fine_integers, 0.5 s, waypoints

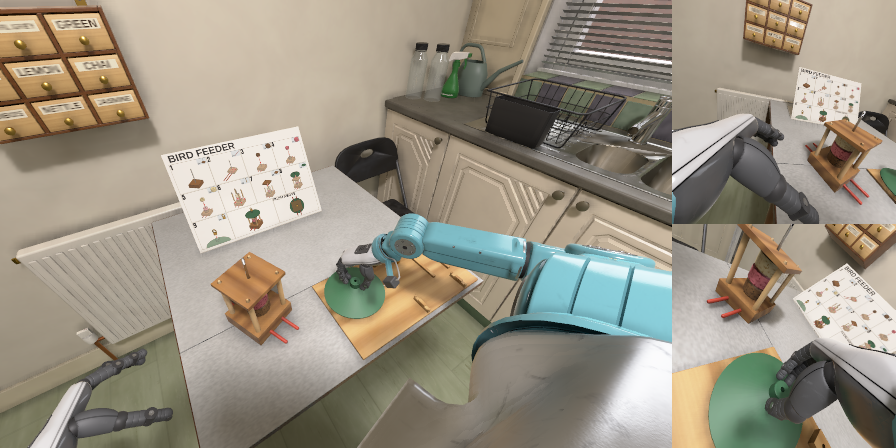R 402 -398 806, -1 0 -100, 97 26 -1, 30, tips 16 25 124, 21 70 125, 4 71 125. L 454 32 895, 0 -82 -57, -100 0 0, 96, tips 15 12 123, 21 -106 124, 4 -106 125. Base. Head -45 41. Camera 129 -60 1369, 54 -54 -65, -70 -71 0
40234,-39814,80588,-19093,-24885,56,3024,1553,2510,12430,2113,6990,12525,396,7079,12503,45352,3231,89524,16455,-16399,8587,9600,1513,1201,12308,2121,-10567,12424,411,-10620,12530,0,0,0,-7822,7074

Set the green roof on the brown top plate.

40232,-39814,80612,-19094,-24889,60,2198,1540,2555,12390,2112,6381,12505,399,6321,12504,45347,3219,89534,16454,-16398,8587,9600,1513,1199,12309,2121,-10566,12424,411,-10620,12530,-1,-1,0,-7804,7081
